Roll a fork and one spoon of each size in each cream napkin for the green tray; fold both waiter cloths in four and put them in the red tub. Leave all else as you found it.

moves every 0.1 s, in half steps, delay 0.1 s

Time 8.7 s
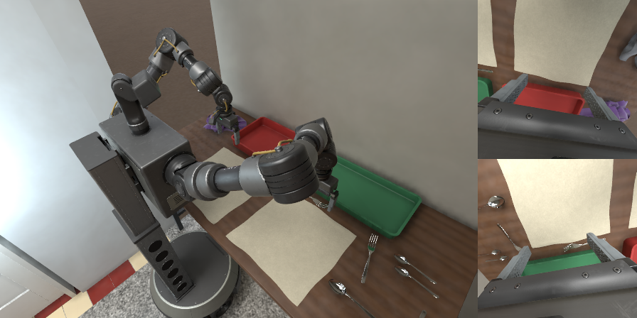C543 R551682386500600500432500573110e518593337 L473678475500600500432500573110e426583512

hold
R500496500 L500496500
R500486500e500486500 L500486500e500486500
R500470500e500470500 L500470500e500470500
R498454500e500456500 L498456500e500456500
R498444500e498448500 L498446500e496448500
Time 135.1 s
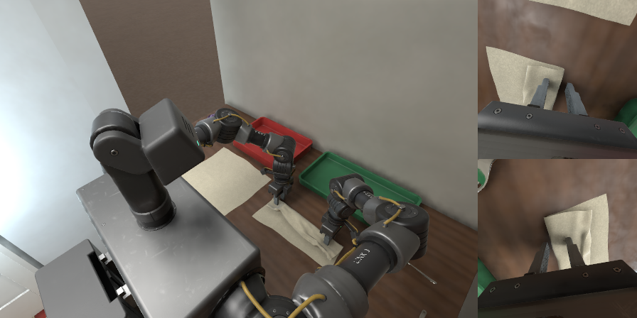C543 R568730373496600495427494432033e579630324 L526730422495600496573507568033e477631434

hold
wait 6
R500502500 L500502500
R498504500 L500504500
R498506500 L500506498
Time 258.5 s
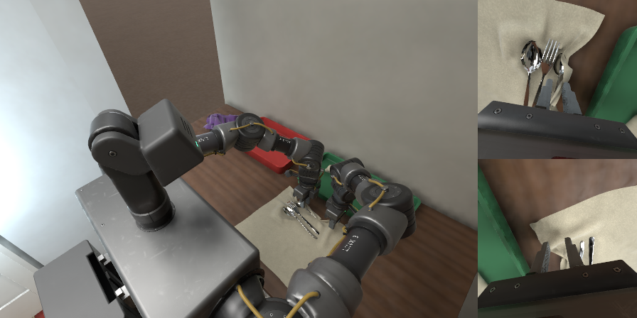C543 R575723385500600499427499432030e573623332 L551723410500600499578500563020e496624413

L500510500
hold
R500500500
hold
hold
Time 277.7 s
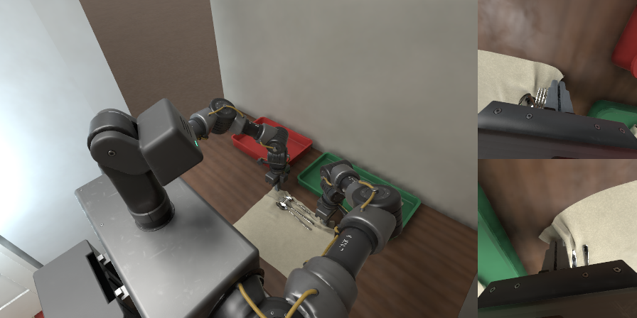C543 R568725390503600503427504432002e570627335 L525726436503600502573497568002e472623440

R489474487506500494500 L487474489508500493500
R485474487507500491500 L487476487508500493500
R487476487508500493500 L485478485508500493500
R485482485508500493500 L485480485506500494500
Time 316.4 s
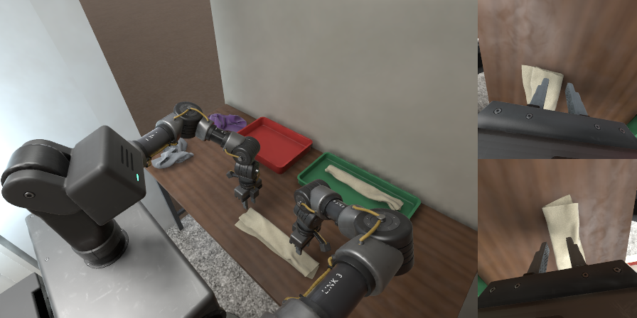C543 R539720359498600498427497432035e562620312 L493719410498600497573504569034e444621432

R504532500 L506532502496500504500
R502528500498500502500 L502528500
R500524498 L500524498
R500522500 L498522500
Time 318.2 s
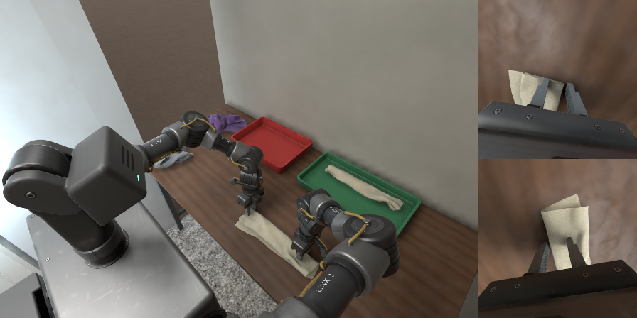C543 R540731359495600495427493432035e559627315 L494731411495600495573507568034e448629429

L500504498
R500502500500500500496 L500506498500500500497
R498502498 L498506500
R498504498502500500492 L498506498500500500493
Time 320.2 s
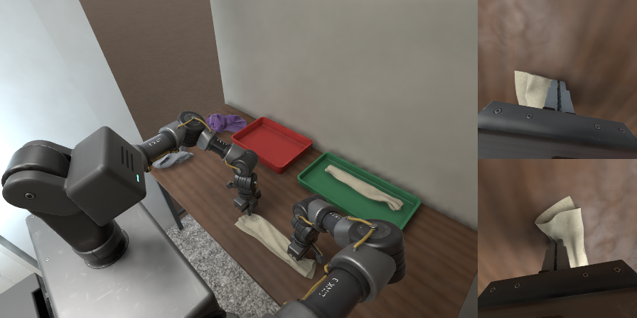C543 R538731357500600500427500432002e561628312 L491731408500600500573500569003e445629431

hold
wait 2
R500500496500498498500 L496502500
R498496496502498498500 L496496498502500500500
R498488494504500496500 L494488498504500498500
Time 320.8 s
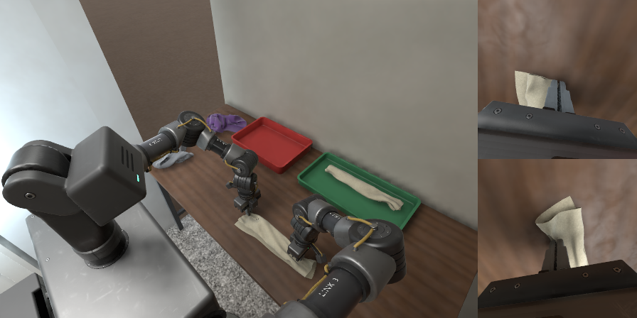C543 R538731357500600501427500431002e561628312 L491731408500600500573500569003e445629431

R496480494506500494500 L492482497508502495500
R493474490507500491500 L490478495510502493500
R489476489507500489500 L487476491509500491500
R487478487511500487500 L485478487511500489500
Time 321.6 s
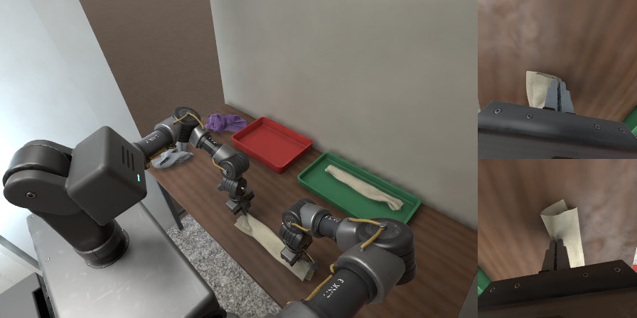C543 R534724353513598512428518433002e563624310 L487724405513598512572482567003e441626434

R478496480513500487500 L478496480513500487500
R478498480513500487500 L478498480513500487500
R478502480513500487500 L478502480513500487500
R478504480511500487500 L478504480511500487500
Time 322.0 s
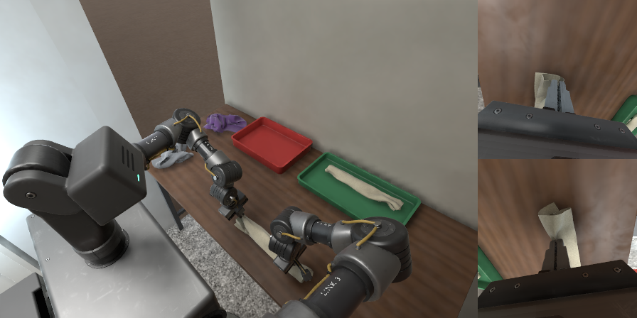C543 R530723349522595520430530435002e562625311 L483723401521596521570471565003e440628434

R478508480511500487500 L480508479511500489500
R481510481509500489500e468516528 L479512482511500489500
R481514481509500489500e466518531 L481514481511500489500
R483516483509500489500e464516533 L483516483509500489500e523524480
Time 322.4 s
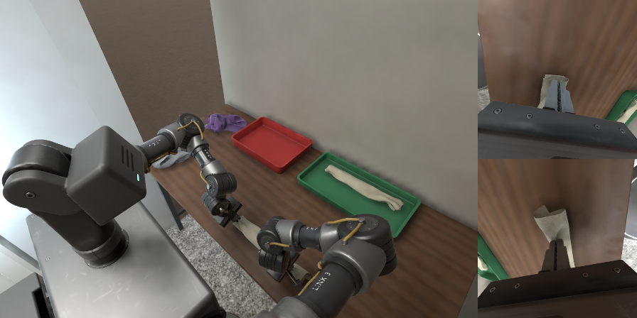C543 R526725346529592527433539437002e558628316 L479725397528592527567461563003e442632431

R483518485507500489500e461518535 L485516485509500491500
R489514489505500492500e468508532 L487514489
R493510492504500496500e474500524 L491510493504500496500
Re485496513
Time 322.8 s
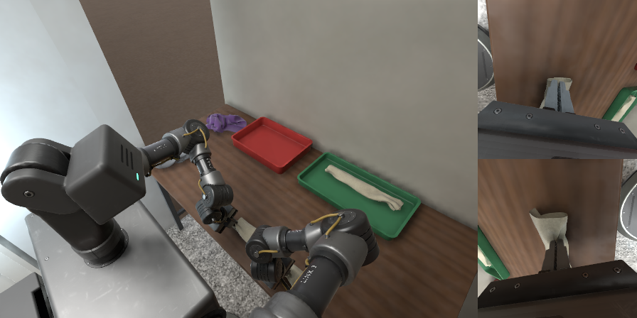C543 R523728343534589531436546439002e551631321 L476727395533589532565454561003e446636428

L500502500
hold
R500500500
hold
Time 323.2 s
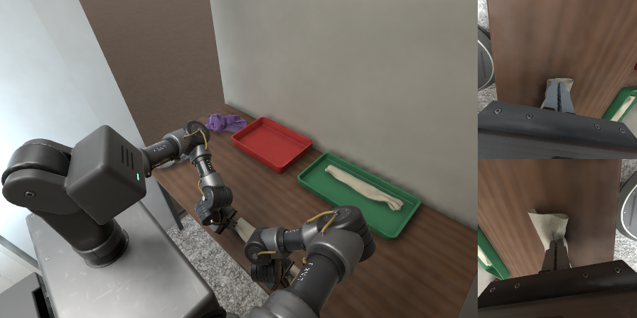C543 R523728343534589532436547439002e549631323 L476728394534589532565454560003e447637427

hold
hold
hold
hold
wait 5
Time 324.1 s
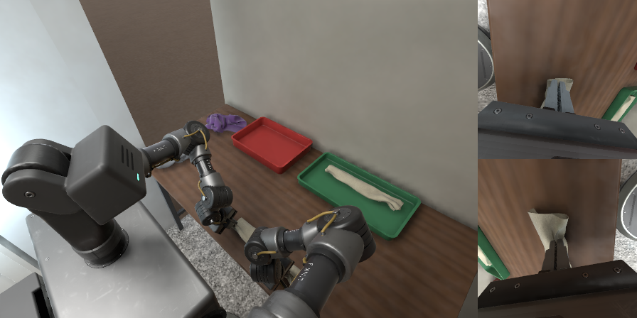C543 R523728343534589532436546439002e549631323 L476728395534589532565454561003e447637427

hold
hold
hold
hold
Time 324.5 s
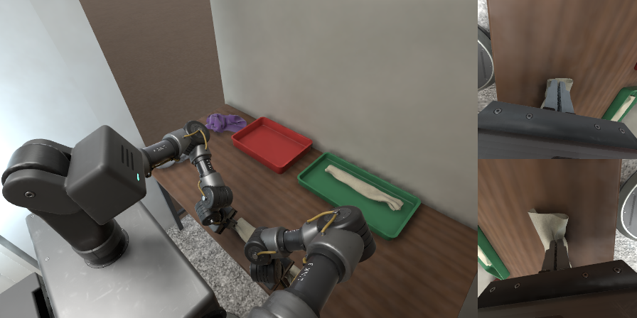C543 R523728343534589532436546439002e549631323 L476728395534589532565454560003e447637427

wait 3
R500500500500500500510 L498500500502500500510
R500500500502500500508 L498500500500500500508
R500500500502500500514 L500500500500500500513
R500498498 L500498500
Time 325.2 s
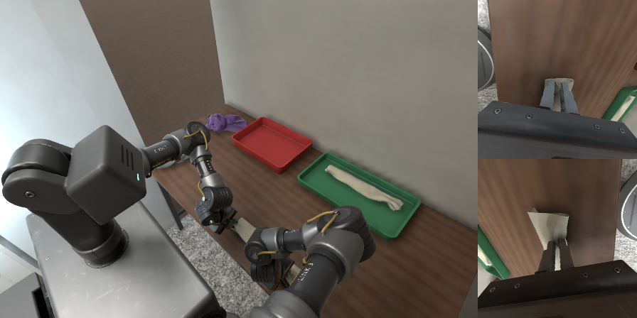C543 R523728343534588532436547439010e549631323 L476728394534589532565453560013e447637427

R500496500500500500511 L502496500500500500509
R500496500 L500494500
R500496500
R500496498498500500500 L498496500
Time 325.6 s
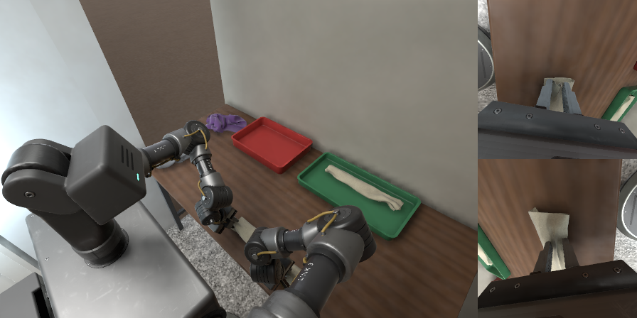C543 R523727343534588532436547440021e549630323 L476727395534589532565454560020e447637427

R498496498498500502503 L498496498498500502504
R496492496494500504500 L496492496494500504500
R494488494493500509500 L495486492493500509500
R491480493489500511500 L493480490489500511500
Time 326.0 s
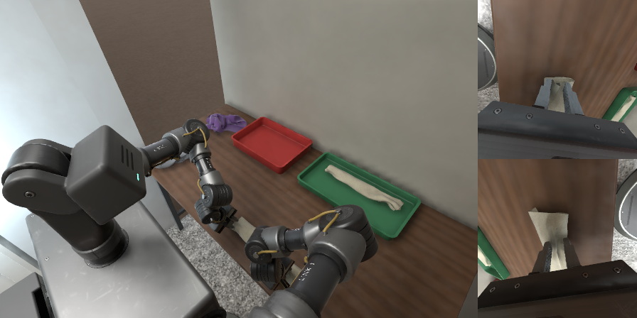C543 R523726342532590530435544439024e550629323 L475726394532590530565456561024e447636428

R491476493487500515521 L493476490487500515520
R496472496485500517500 L496474496485500517500
R500474500483500519530 L500476500483500519529
R509478509479500520500 L509476509480500522500
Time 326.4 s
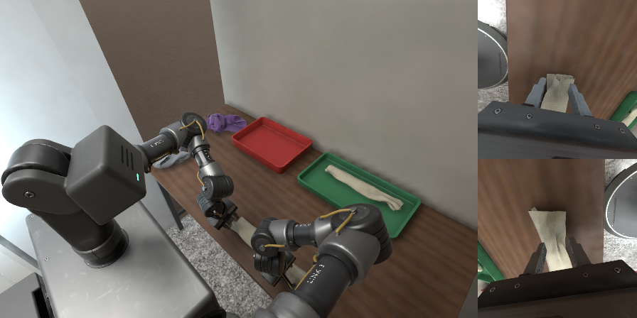C543 R521722341524594522431533435051e555624320 L474722393523595523569467565051e445630430

R513480517478500522531 L515478517478500524532
R516480525478500524500 L520480521476500524500
R518480525478500526500 L519482519478500522500
R516484521482500521500 L519484515481500519500
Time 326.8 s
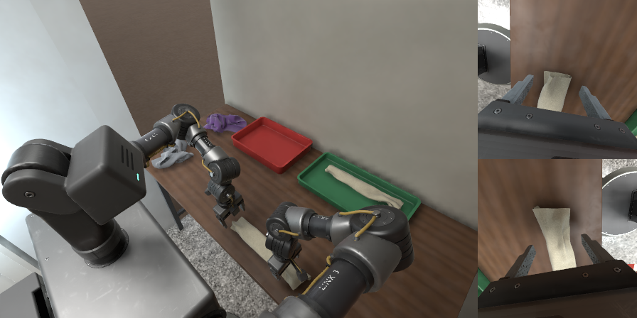C543 R524718345510599509428513432090e561618314 L477718396508599509573488568090e441623434

R511486515485500517500 L515486513485500515500
R505492508
hold
hold
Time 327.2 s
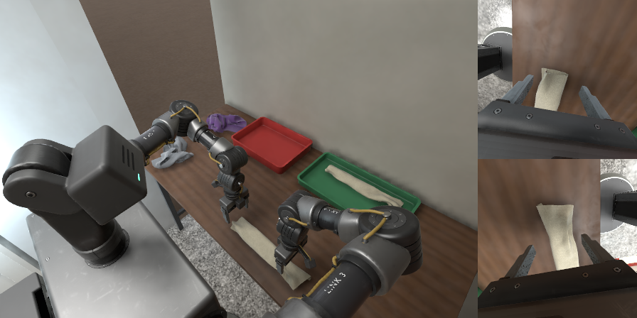C543 R526716347500600500427501431090e563616311 L480716398500600500573500568090e440620435

L498500500500500500500
hold
hold
R498508498 L500506498
R494516498e494506506 L498516496
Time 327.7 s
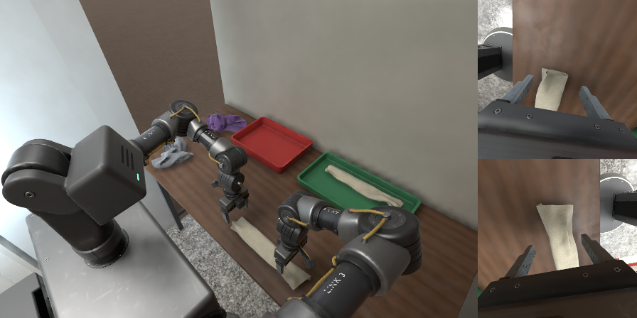C543 R526716347500600501427501431090e563616311 L479716398500600500573500568090e440620435

R488528497 L496526494
R488532497498500500500 L496532494
R490532497 L498532494
R494530498 L498530496e504516496
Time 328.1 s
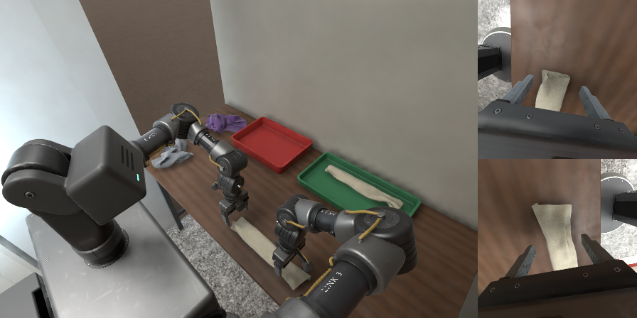C543 R524720347500600500427500431090e562619312 L479720397500600500573500568090e440623434

R498526498 L500524498
R500524498 L500522498
R500522498 L500522498
R498522500 L500522500
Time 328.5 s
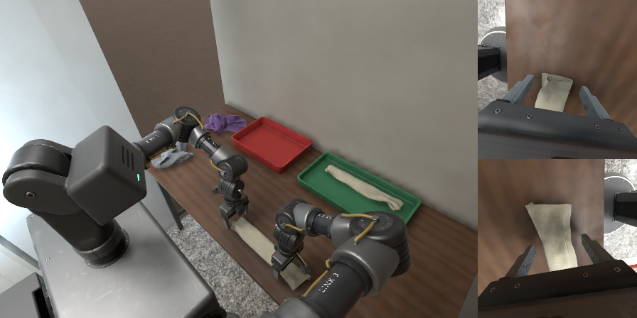C543 R523725346500600499427500431090e561623313 L479725397500600500573500568090e441626433

R500520500 L500522500498500500500
R500520500 L500520500
R500518500 L500518500
R500514500 L500514500
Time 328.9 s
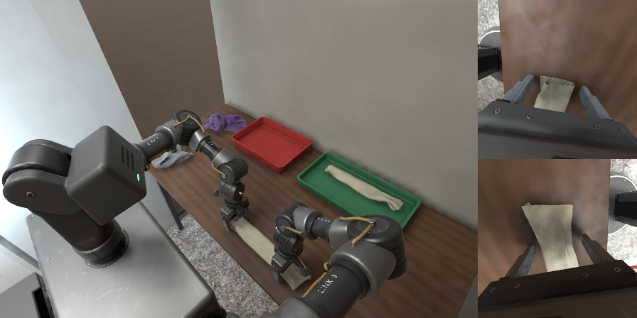C543 R523729346500600499427500431090e561626313 L479729397500600500573501568090e440629433

hold
hold
hold
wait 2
R500502500 L500502500
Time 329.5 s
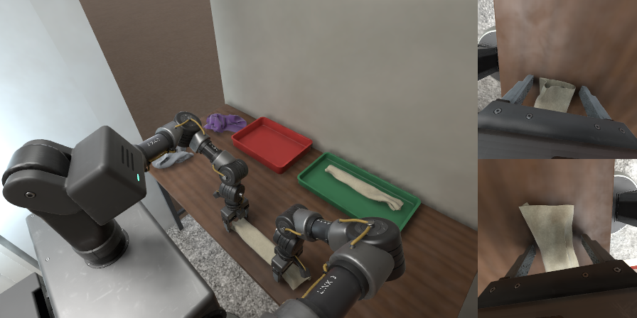C543 R523731346500600500427500431090e560627313 L479731397500600500573500568090e440631433

hold
R498504500 L500504498
hold
R500502500500500500495 L500504498500500500495
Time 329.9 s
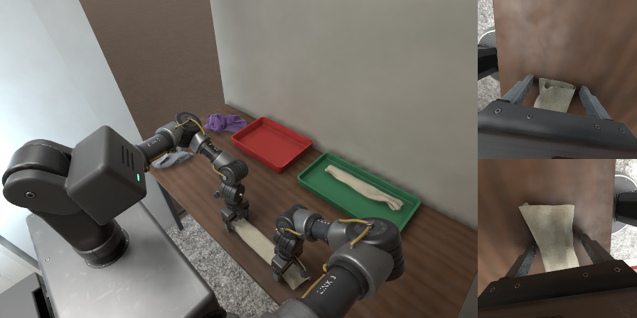C543 R523732347500600500427500431090e560628313 L479732397500600500573500568090e440631433

L500502500
R500500500500500500495
R500500498500500500495 L500500500500500500495
R500502500
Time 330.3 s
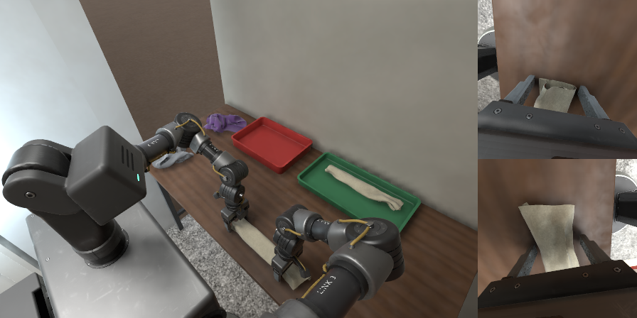C543 R523732347500600500427500431080e560628313 L479732397500600500573500568080e440631432

R500502500
R500502500500500500495 L500502500500500500495
hold
R500502500500500500495 L500502500500500500495
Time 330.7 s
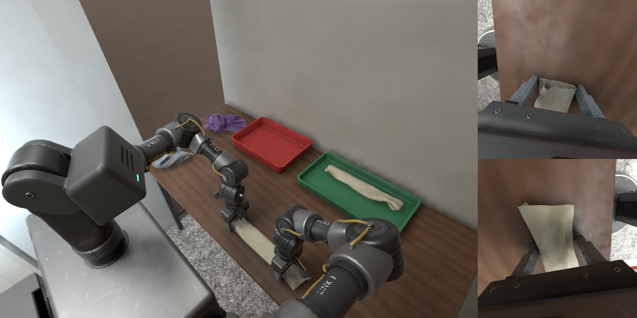C543 R523732346500600500427500431075e560628313 L479732397500600500573500568075e440631432

hold
R500502500500500500495 L500502500500500500495
hold
R500502500500500500495 L500502500500500500495
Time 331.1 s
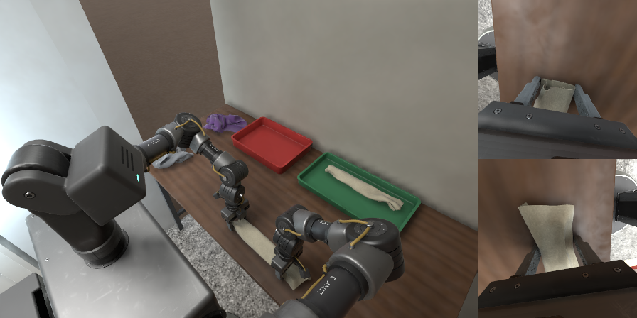C543 R523732346500600500427500431065e560628313 L479732397500600500573500568065e440631432

hold
R500502500500500500495 L500502500500500500495
L500502500
hold
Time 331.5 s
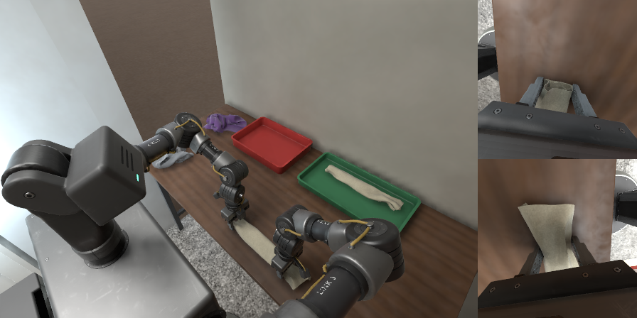C543 R523732346500600500427500431055e560628313 L479732397500600500573500568055e441631432

hold
R500500500500500500495 L500502500500500500495
hold
R502502502500500500495 L500502500500500500495
hold
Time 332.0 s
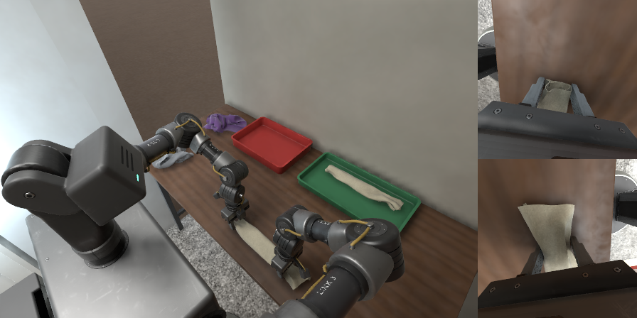C543 R523732346500600500427500431050e560628313 L479732397500600500573500568050e441631432

hold
hold
R500502500500500500495 L500502502500500500495
hold
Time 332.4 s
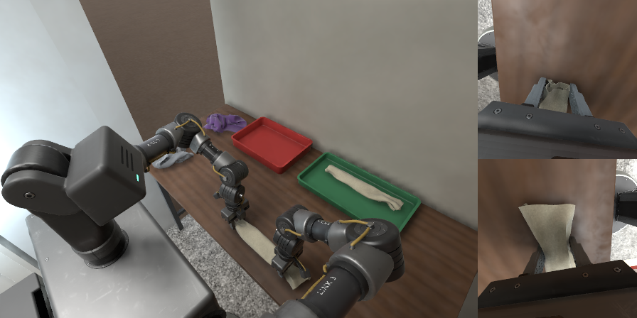C543 R523732347500600500427500431041e560628313 L479732397500600500573500568040e441631432

R500502500500500500495 L500502502500500500495
hold
R500500500500500500497 L500502500500500500497
hold
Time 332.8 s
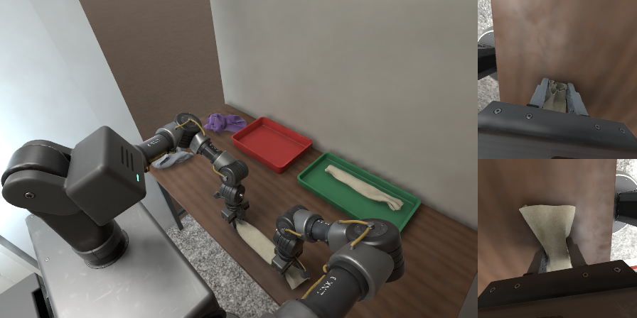C543 R523732347500600500427500431033e560628313 L479732397500600500573500568032e441631432

R500502500500500500495 L500502500500500500495
hold
R502502500500500500495 L500502500500500500495
hold
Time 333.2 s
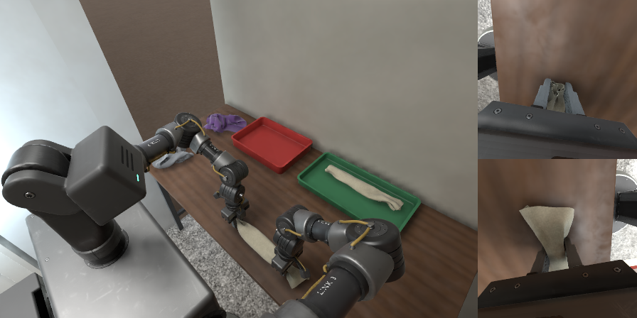C543 R523732346500600500427500431023e560628313 L479732397500600500573500568022e440631432

R500502502
L500502500
hold
hold
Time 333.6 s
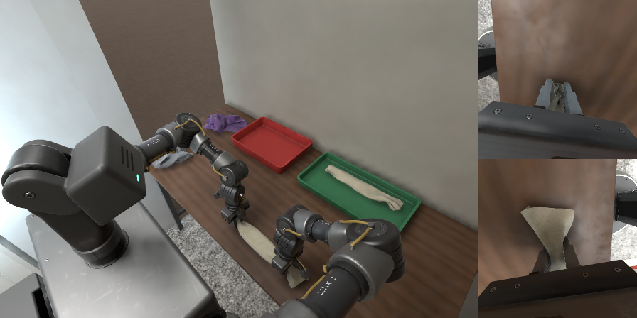C543 R523732347500600500427500431022e560628313 L479732397500600500573500568022e440631432

hold
hold
R500502500
hold
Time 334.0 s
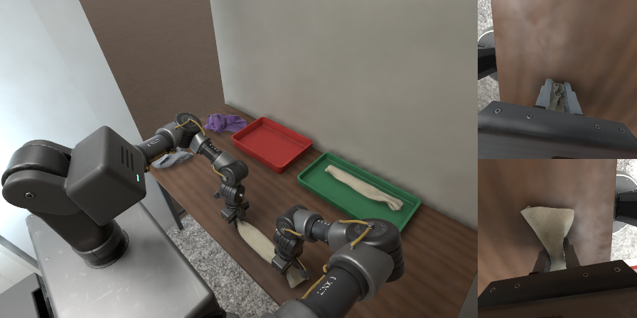C543 R523732347500600500427500431023e560628313 L479732397500600500573500568022e440631432

hold
hold
hold
hold
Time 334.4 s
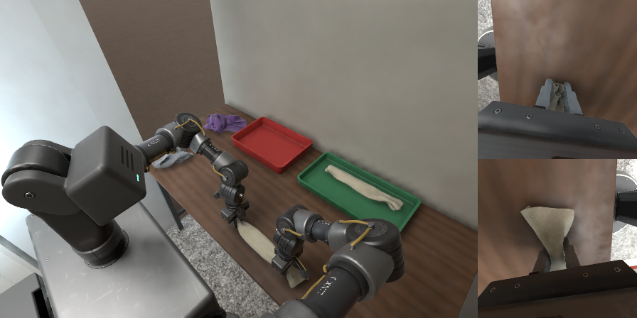C543 R523732347500600500427500431023e560628313 L479732397500600500573500568022e440631432

hold
hold
hold
hold
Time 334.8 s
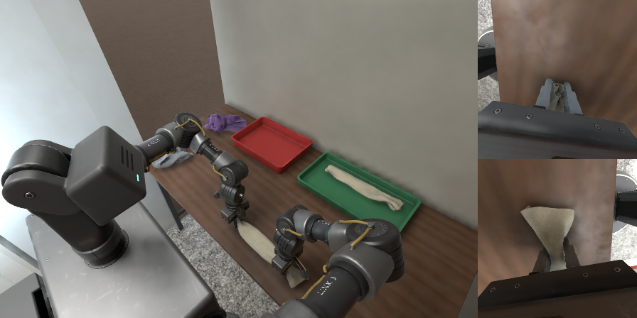C543 R523732347500600500427500431023e560628313 L479732397500600500573500568022e440631432

hold
R500500500
hold
R500502500
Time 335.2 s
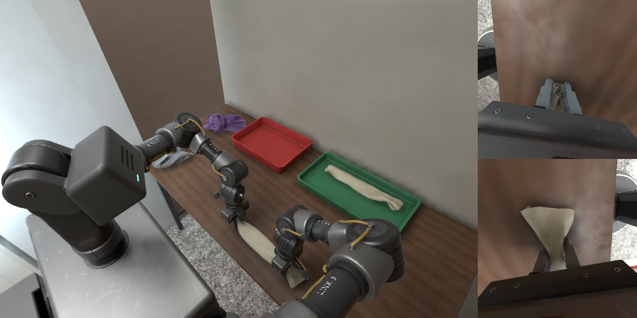C543 R523732347500600500427500431023e560628313 L479732397500600500573500568022e440631432

hold
hold
hold
hold
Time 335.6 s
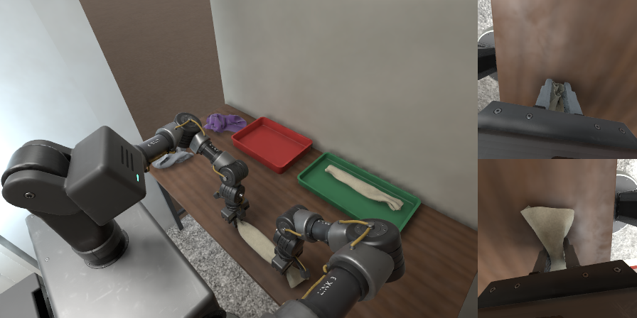C543 R523732347500600500427500431023e560628312 L479732397500600500573500568022e440631432

hold
hold
hold
hold
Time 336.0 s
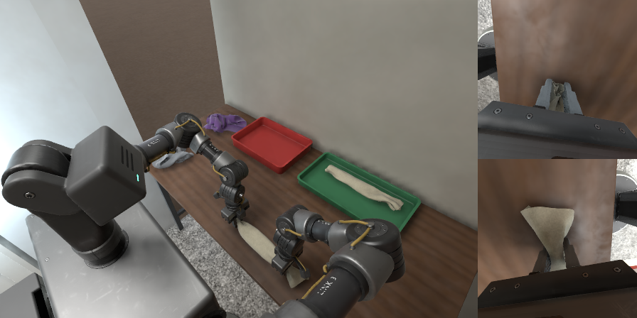C543 R523732347500600500427500431023e560628312 L479732397500600500573500568022e440631432

hold
hold
hold
hold
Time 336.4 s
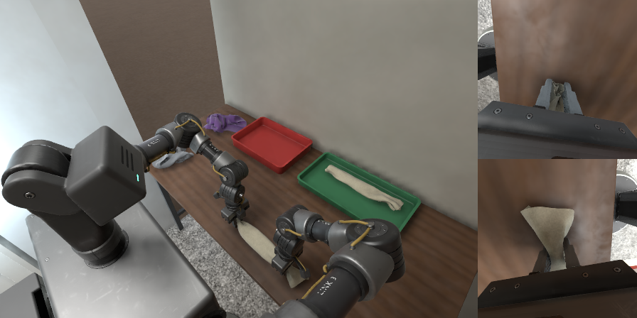C543 R523732347500600500427500431023e560628312 L479732397500600500573500568022e440631432

hold
hold
hold
hold
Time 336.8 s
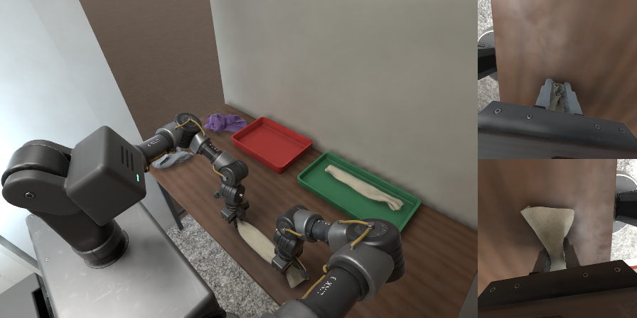C543 R523732347500600500427500431023e560628312 L479732397500600500573500568022e440631432

hold
hold
hold
hold
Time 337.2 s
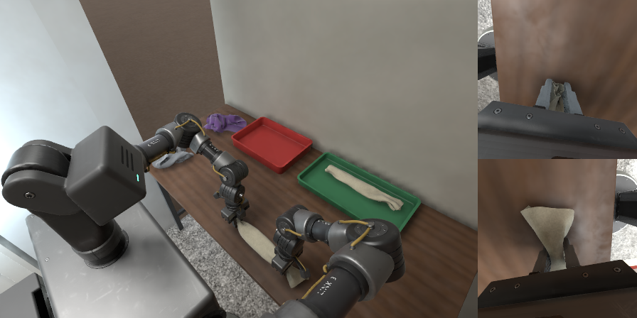C543 R523732347500600500427500431023e560628312 L479732397500600500573500568022e440631432

hold
hold
hold
hold
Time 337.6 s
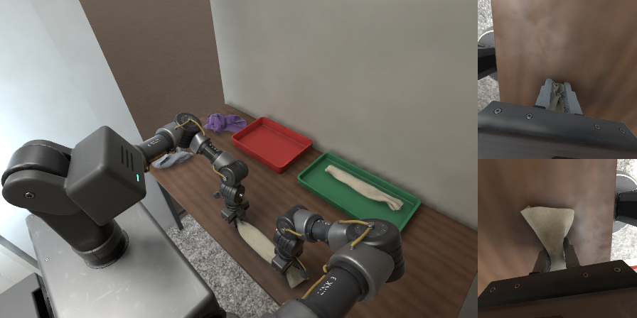C543 R523732347500600500427500431023e560628312 L479732397500600500573500568022e440631432

hold
hold
R500500500500500500495 L500502500500500500495
hold
